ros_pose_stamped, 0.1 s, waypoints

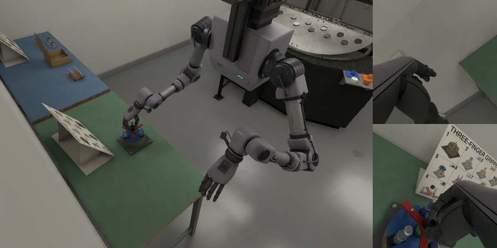R 403 -395 145, 2 1 -100, 97 -25 1, 21, tips 15 28 124, 22 64 126, 5 64 125, -12 42 56, -28 40 52. L 440 270 409, 0 0 -100, -100 0 0, 96, tips 15 12 123, 26 -105 124, 5 -106 125, -16 -106 122, -40 -102 103. Base. Camera 845 500 1193, -49 -48 -72, -74 67 5
right_pose: {position: {x: 0.4028, y: -0.3953, z: 0.1447}, orientation: {x: -0.790, y: -0.613, z: -0.011, w: 0.000}}
right_gripper: {position: 0.0209}
right_thumb: {thumb_x: 0.0152, thumb_y: 0.0279, thumb_z: 0.1243}
right_index: {index_x: 0.0219, index_y: 0.0636, index_z: 0.1259}
right_middle: {middle_x: 0.0050, middle_y: 0.0640, middle_z: 0.1254}
right_ring: {ring_x: -0.0117, ring_y: 0.0422, ring_z: 0.0562}
right_little: {little_x: -0.0276, little_y: 0.0397, little_z: 0.0517}
left_pose: {position: {x: 0.4404, y: 0.2700, z: 0.4094}, orientation: {x: 0.707, y: -0.707, z: 0.000, w: 0.000}}
left_gripper: {position: 0.0960}
left_thumb: {thumb_x: 0.0150, thumb_y: 0.0120, thumb_z: 0.1231}
left_index: {index_x: 0.0259, index_y: -0.1054, index_z: 0.1244}
left_middle: {middle_x: 0.0050, middle_y: -0.1062, middle_z: 0.1253}
left_ring: {ring_x: -0.0161, ring_y: -0.1063, ring_z: 0.1217}
left_little: {little_x: -0.0397, little_y: -0.1020, little_z: 0.1032}
base: {forward: 0.0000, left: 0.0000, turn_left: 0.000}

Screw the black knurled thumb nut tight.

right_pose: {position: {x: 0.4035, y: -0.3964, z: 0.1437}, orientation: {x: -0.917, y: -0.400, z: -0.004, w: -0.009}}
right_gripper: {position: 0.0065}
right_thumb: {thumb_x: 0.0164, thumb_y: 0.0420, thumb_z: 0.1209}
right_index: {index_x: 0.0209, index_y: 0.0546, index_z: 0.1226}
right_middle: {middle_x: 0.0050, middle_y: 0.0573, middle_z: 0.1221}
right_ring: {ring_x: -0.0116, ring_y: 0.0423, ring_z: 0.0558}
right_little: {little_x: -0.0274, little_y: 0.0398, little_z: 0.0513}
left_pose: {position: {x: 0.4412, y: 0.2692, z: 0.4093}, orientation: {x: 0.707, y: -0.707, z: 0.000, w: 0.000}}
base: {forward: -0.0002, left: 0.0003, turn_left: 0.000}
